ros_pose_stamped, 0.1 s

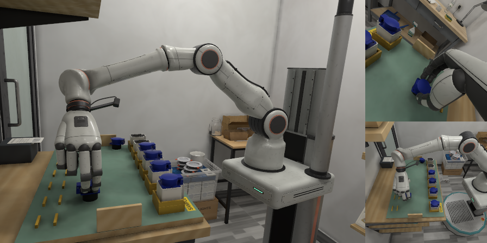R 724 -4 70, 0 0 -100, 10 100 0, 41, tips 21 34 177, 34 96 178, 9 97 178, -14 57 94, -30 56 85. Base. Camera 829 684 380, -48 -85 -19, -87 48 5
pose: {position: {x: 0.7238, y: -0.0044, z: 0.0697}, orientation: {x: 0.050, y: 0.999, z: 0.000, w: 0.001}}
gripper: {position: 0.0410}
thumb: {thumb_x: 0.0214, thumb_y: 0.0342, thumb_z: 0.1765}
index: {index_x: 0.0338, index_y: 0.0963, index_z: 0.1784}
middle: {middle_x: 0.0085, middle_y: 0.0967, middle_z: 0.1776}
ring: {ring_x: -0.0139, ring_y: 0.0568, ring_z: 0.0942}
little: {little_x: -0.0303, little_y: 0.0555, little_z: 0.0851}
base: {forward: 0.0000, left: 0.0000, turn_left: 0.000}

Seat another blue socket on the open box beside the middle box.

pose: {position: {x: 0.7237, y: -0.0044, z: 0.0735}, orientation: {x: 0.052, y: 0.999, z: 0.000, w: 0.001}}
gripper: {position: 0.0409}
thumb: {thumb_x: 0.0215, thumb_y: 0.0331, thumb_z: 0.1764}
index: {index_x: 0.0336, index_y: 0.0967, index_z: 0.1781}
middle: {middle_x: 0.0085, middle_y: 0.0927, middle_z: 0.1776}
ring: {ring_x: -0.0140, ring_y: 0.0568, ring_z: 0.0943}
little: {little_x: -0.0303, little_y: 0.0556, little_z: 0.0844}
base: {forward: 0.0000, left: -0.0001, turn_left: 0.000}
